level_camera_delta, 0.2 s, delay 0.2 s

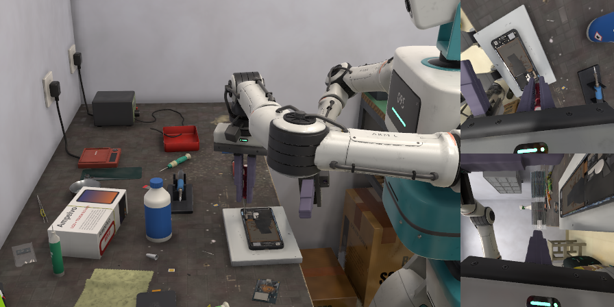R 163 560 969, -19 6 -98, 16 99 3, 0. L 39 573 1060, 1 100 8, -98 0 20, 11. Base. Camera 646, 0 41 91, 100 -1 0

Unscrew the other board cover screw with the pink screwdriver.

R500500500500500500501 L504504501500392500489 B500500500
